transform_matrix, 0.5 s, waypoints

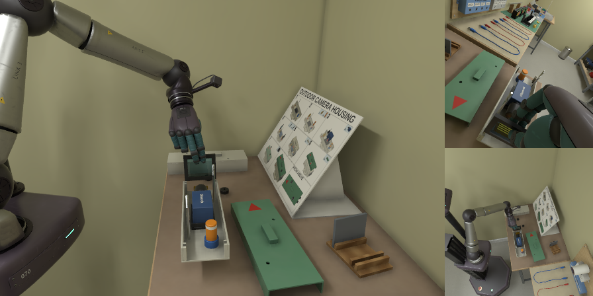R 380 315 152, 19 -1 -98, 29 -96 7, 1, tips 15 37 124, 24 53 125, 7 53 125, -10 43 56, -22 42 51. Base. Camera 577 -389 455, -18 92 -35, 98 19 0
matrix: 0.938 0.287 0.193 0.380 0.296 -0.955 -0.014 0.315 0.180 0.071 -0.981 0.152; gripper: 0.001; thumb: 0.015 0.037 0.124; index: 0.024 0.053 0.125; middle: 0.007 0.053 0.125; ring: -0.010 0.043 0.056; little: -0.022 0.042 0.051
base: 0.000 0.000 0.000

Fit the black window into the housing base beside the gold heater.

matrix: 0.941 0.286 0.182 0.379 0.292 -0.956 -0.008 0.315 0.172 0.060 -0.983 0.147; gripper: 0.000; thumb: 0.016 0.050 0.120; index: 0.022 0.047 0.123; middle: 0.006 0.047 0.123; ring: -0.010 0.042 0.056
